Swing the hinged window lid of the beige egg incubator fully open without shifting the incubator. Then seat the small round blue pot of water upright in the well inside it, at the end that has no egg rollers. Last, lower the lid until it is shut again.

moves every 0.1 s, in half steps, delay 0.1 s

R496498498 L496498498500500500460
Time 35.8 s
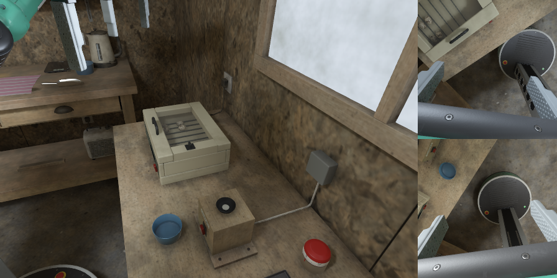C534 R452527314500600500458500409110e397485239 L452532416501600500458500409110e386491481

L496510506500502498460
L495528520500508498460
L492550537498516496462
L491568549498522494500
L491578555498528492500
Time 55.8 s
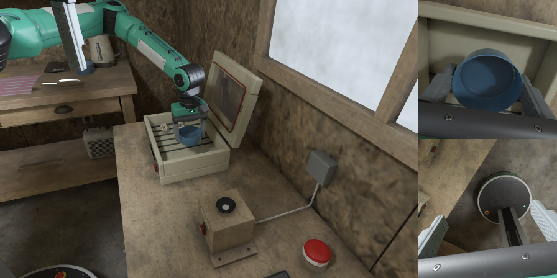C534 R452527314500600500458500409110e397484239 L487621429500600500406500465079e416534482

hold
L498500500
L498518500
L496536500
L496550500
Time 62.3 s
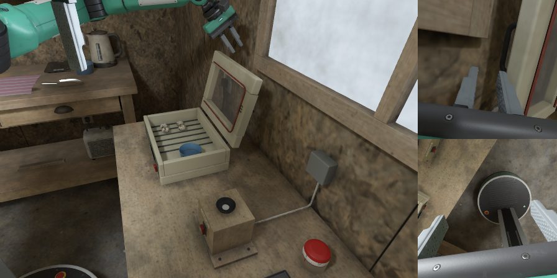C534 R452527314500600500458500409110e396485239 L527558480561579501424559472025e400525488

hold
hold
hold
hold
hold
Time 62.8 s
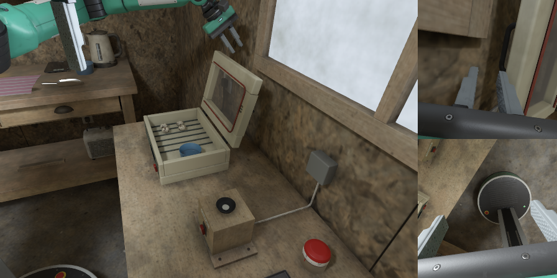C534 R452527314500600500458500409110e397485239 L526558479561579501424559472025e400525488

hold
hold
hold
hold
hold
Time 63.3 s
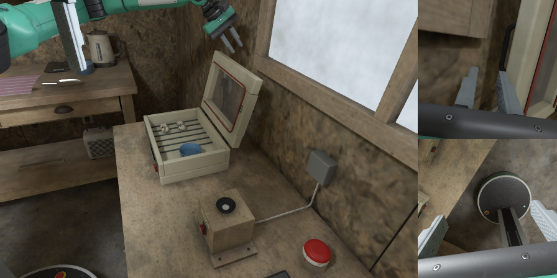C534 R452527314500600500458500409110e397485239 L526558479561579501424559472025e400525488

L510512499
L522528501
L528538500
L526538498500500500500
L510526493496500508500
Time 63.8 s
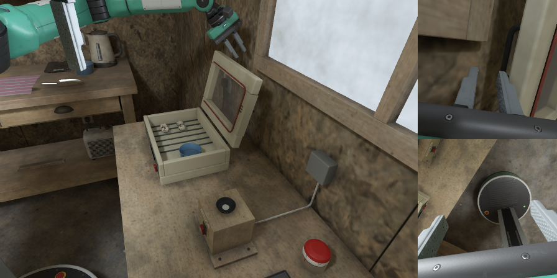C534 R452527314500600500458500409110e397485239 L532564480561579500424558472025e406527486

L487512487493500518500
L473502482490500527500
L467498478488500531500
L467500476488500533500
L467500476488500535500
